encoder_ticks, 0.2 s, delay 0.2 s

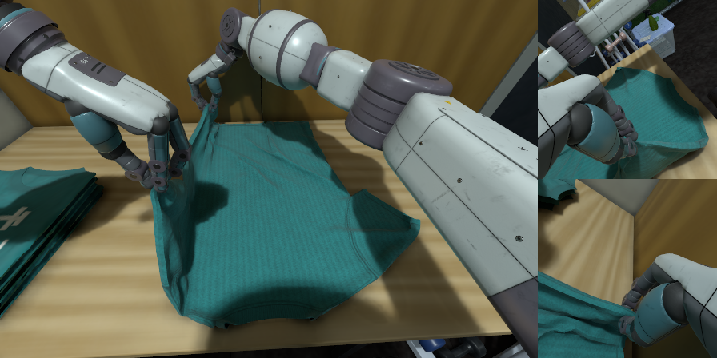R joints 124 5 -79 45 104 -64 -42, 959 159 94, 4 3 -100, 24 97 4, 0, tips 23 51 151, 30 70 154, 6 67 153. L joints 107 60 -44 132 112 -84 -14, 499 148 210, 0 3 -100, -5 100 3, 0, tips 21 -47 154, 30 -64 156, 6 -66 155. Torso joints 277. Base. Head -3 44. Camera 261 -4 430, 72 -4 -70, -5 -100 0
3459,2102,1147,2556,3234,1323,1571,0,23,51,151,30,70,154,6,67,153,3261,2727,1550,3546,3318,1094,1886,0,21,-47,154,30,-64,156,6,-66,155,277,0,0,2048,2014,2550

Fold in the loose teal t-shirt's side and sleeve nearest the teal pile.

3438,2155,1160,2610,3262,1359,1559,0,23,62,147,30,61,151,7,65,152,3328,2603,1468,3540,3243,1054,1987,0,22,-64,149,29,-52,151,6,-62,153,279,0,0,2048,2014,2550
